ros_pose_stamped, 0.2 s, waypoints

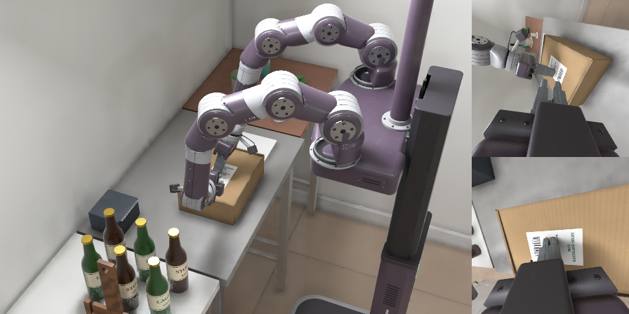R 478 17 103, 24 26 -94, 7 -97 -25, 2. L 421 149 186, 14 -87 -48, -2 48 -88, 14. Base. Camera -204 1431 1443, 31 -71 -63, -92 -40 0
right_pose: {position: {x: 0.4781, y: 0.0166, z: 0.1026}, orientation: {x: -0.984, y: -0.019, z: -0.124, w: 0.128}}
right_gripper: {position: 0.0023}
left_pose: {position: {x: 0.4215, y: 0.1488, z: 0.1861}, orientation: {x: -0.046, y: 0.858, z: -0.508, w: 0.056}}
left_gripper: {position: 0.0142}
base: {forward: 0.0000, left: 0.0000, turn_left: 0.000}

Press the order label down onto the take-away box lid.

right_pose: {position: {x: 0.4776, y: 0.0179, z: 0.0979}, orientation: {x: -0.984, y: -0.019, z: -0.124, w: 0.129}}
right_gripper: {position: 0.0062}
left_pose: {position: {x: 0.4113, y: 0.1623, z: 0.2003}, orientation: {x: -0.044, y: 0.858, z: -0.509, w: 0.053}}
base: {forward: 0.0001, left: -0.0001, turn_left: 0.000}
